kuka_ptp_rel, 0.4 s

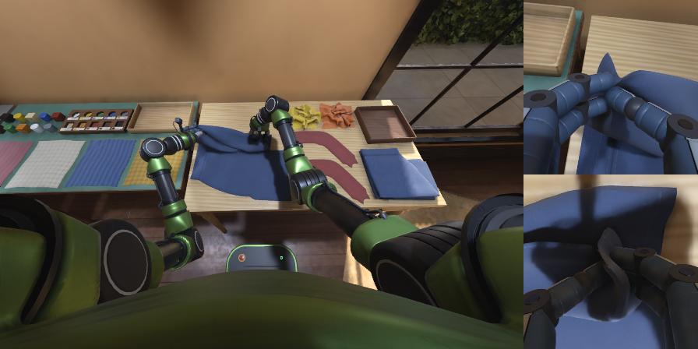R joints -15 37 65 37 -85 105, 684 10 855, 11 0 -99, 1 -100 0, 0, tips 0 -7 141, 12 8 144, -12 9 144. L joints 23 6 110 59 -80 54, 648 307 957, 87 0 -50, 1 -100 0, 0, tips 0 4 141, 12 -6 144, -12 -7 145. Torso joints 578. Base. Head 0 62. Camera 99 1 1565, 47 0 -88, 0 -100 0

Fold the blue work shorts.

R: PTP_REL {A1 0.15, A2 -7.45, A3 18.37, A4 -2.76, A5 0.16, A6 -1.62}
L: PTP_REL {A1 -0.02, A2 0.03, A3 -0.07, A4 -0.01, A5 0.02, A6 -0.01}
